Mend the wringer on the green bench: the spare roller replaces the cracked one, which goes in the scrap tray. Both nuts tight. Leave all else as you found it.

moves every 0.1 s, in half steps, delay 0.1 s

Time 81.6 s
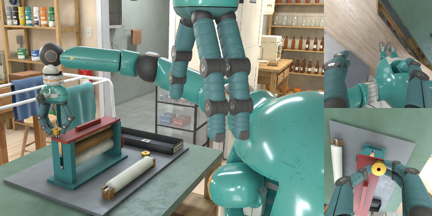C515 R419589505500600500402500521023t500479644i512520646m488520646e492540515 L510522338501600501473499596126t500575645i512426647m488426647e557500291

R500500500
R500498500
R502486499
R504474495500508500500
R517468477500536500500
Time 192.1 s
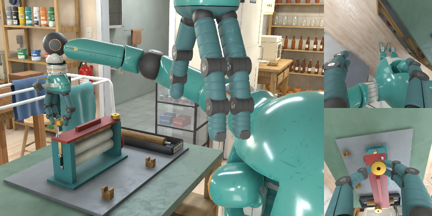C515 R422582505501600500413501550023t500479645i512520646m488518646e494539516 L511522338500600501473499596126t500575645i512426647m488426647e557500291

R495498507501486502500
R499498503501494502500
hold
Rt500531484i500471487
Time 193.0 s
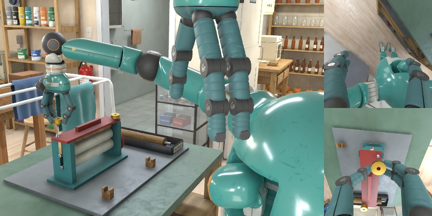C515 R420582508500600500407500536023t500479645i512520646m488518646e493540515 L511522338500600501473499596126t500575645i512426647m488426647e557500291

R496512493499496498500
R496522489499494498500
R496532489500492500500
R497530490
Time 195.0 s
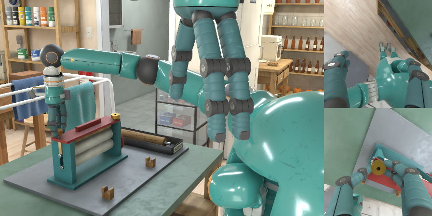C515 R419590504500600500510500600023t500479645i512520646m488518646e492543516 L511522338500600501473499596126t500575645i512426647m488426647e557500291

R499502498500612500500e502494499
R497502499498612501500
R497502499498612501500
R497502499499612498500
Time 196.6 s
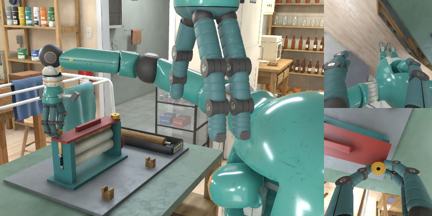C515 R418590505500600500474500404023t500479645i512520646m488518646e492541515 L511522338500600501473499596126t500575645i512426647m488426647e557500291

R501500502502604499500
R501500502500566500500
R501502502500526500500
Rt500531485i500471486m500475489
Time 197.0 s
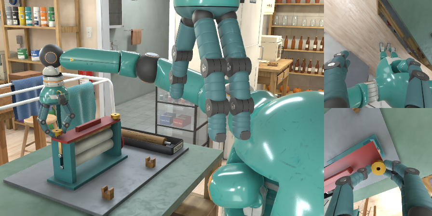C515 R419591505500600500418500442023t500479645i512520646m488518646e492541515 L511522338500600501473499596126t500575645i512426647m488426647e557500291

hold
Rt500524490i500477491m500481493
R500502500t500509497i500492498m500493498
R502502499500498500500t500499500i500501500m500501500
R502502499500496500500t500498500i500502500m500502500
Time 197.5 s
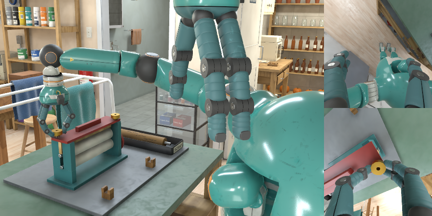C515 R419590505500600500417500444024t500478645i512520646m488519646e492541515 L511522338500600501473499596126t500575645i512426647m488426647e557500291

R503502496500494500500t500497500i500503500m500503500
R503502496500490500500t500497500i500503500m500503500
R501500497500480500500t500497500
R500498500500444500500t500499500m500502500e496496497
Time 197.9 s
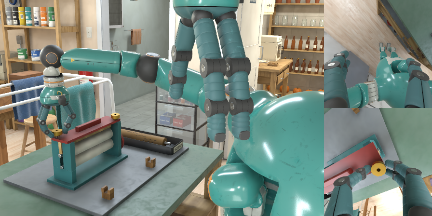C515 R419591505500600500421500439032t500475645i512524646m488523646e493541515 L511522338500600501473499596126t500575645i512426647m488426647e557500291

R498498501500408500500
R498498501500392500500
R498500501500390500500i500501500m500502500
R498500501500388500500t500499500
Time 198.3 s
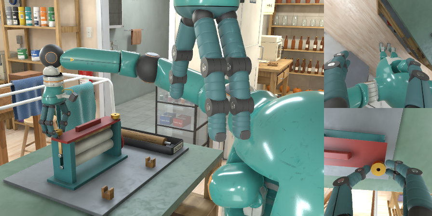C515 R419590505500600500475500403034t500474645i512525647m488524647e492541515 L511522338500600501473499596126t500575645i512426647m488426647e557500291

R499500498500388500500i500501500m500502500
R499500498501386502500
R499500498501386502500t500499500
R500500500500388500500e499496498
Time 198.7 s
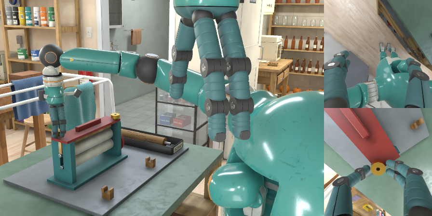C515 R419590505500600500554500416036t500473645i512526647m488526647e492542515 L511522338500600501473499596126t500575645i512426647m488426647e557500291

R500500500500388500500
R499500498500388500500
R499500498500388500500
R499500498500388500500
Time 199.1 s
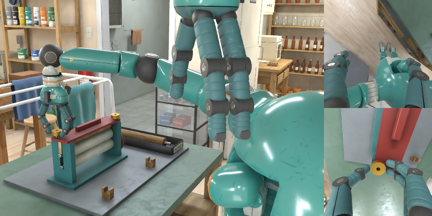C515 R419590504500600500599500484037t500473645i512526647m488526647e492542515 L511522338500600501473499596126t500575645i512426647m488426647e557500291

R500500500501388502500
R500500500501388502500
R502498499500388500500
R502498499500388500500
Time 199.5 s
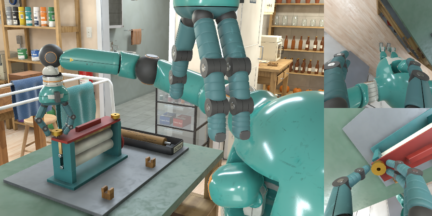C515 R419590504500600500579500561037t500473645i512526647m488526647e492542515 L511522338500600501473499596126t500575645i512426647m488426647e557500291

R500500500500388500500
R500500500500388500500
R502500499500388500500
R503500501500386500500e504494503
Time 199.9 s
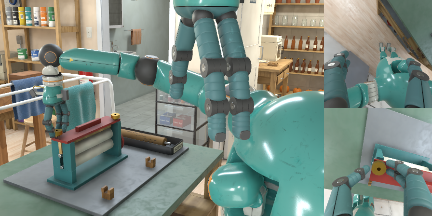C515 R419590504500600500509500600037t500473645i512526647m488526647e492543515 L511522338500600501473499596126t500575645i512426647m488426647e557500291

R501500502500386500500
R500498500498388501500
R500498500498388501500
R501500502501388502500
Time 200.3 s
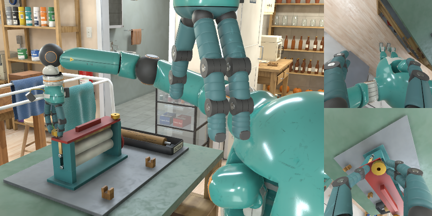C515 R419590504500600500433500574037t500473645i512526647m488526647e492542515 L511522338500600501473499596126t500575645i512426647m488426647e556500291

R501500502501394502500
R500500500500434500500
R500500500500474500500
hold
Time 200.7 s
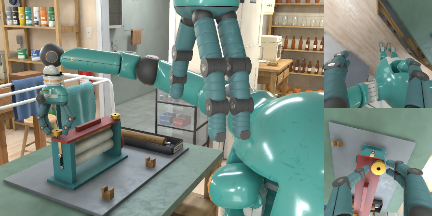C515 R419590505500600500402500522037t500473645i512526647m488526647e492543515 L511522338500600501473499596126t500575645i512426647m488426647e557500291

hold
R500500500500502500500t500504500i500496500m500496500
Ri500495500m500495500
R500500500500504500500t500504500i500495500m500495500
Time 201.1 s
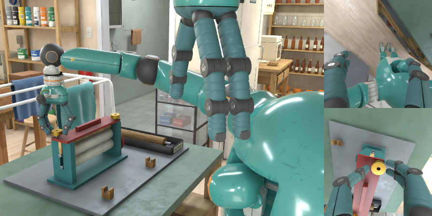C515 R419590505500600500402500522034t500474645i512525647m488525647e492543516 L511522338500600501473499596126t500575645i512426647m488426647e557500291

Rt500504500i500495500m500495500
R500500500500504500500t500501500i500495500m500495500
R500500500500512500500t500506498i500495498m500495498
R501500497499552498500t500519493i500486495m500486495
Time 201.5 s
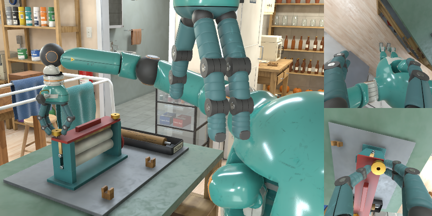C515 R419590505500600500403500525028t500476645i512521647m488521647e492543516 L511522338500600501473499596126t500575645i512426647m488426647e557500291

R501500497499594498500t500530485i500477490m500477490
R499500498500616500500t500532483i500475489m500475489
R499500498500620500500i500474489m500474489
R500498500500620500500t500531484
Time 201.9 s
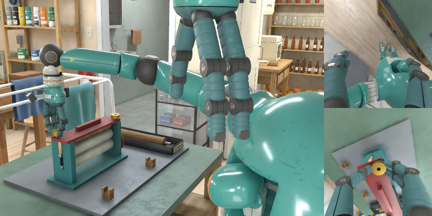C515 R419590504500600500440500580023t500480644i512520646m488520646e492543515 L511522338500600501473499596126t500575645i512426647m488426647e556500291

R500498500499622498500e498492497
R500498500499620498500
R500500500500622500500
R500500500500622500500
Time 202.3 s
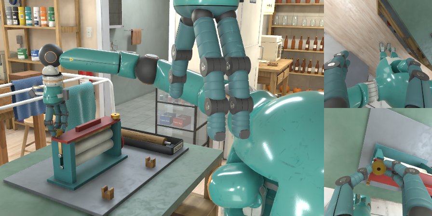C515 R419590504500600500525500597023t500480644i512520646m488520646e492542515 L510521338500600501473499596126t500575645i512426647m488426647e557500291

R500498500500622500500
R500498500500622500500
R500498500500620500500
R500498500498620501500
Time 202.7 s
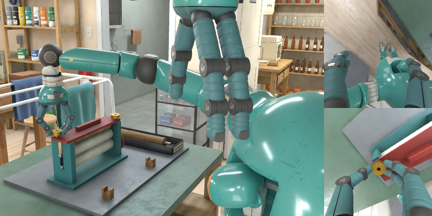C515 R418590505500600501591500541023t500480644i512520646m488520646e492542515 L510522338500600501473499596126t500575645i512426647m488426647e557500291

R500498500498620501500
R502498499500622500500e502492499
R502498499499620498500
R502498499500620500500
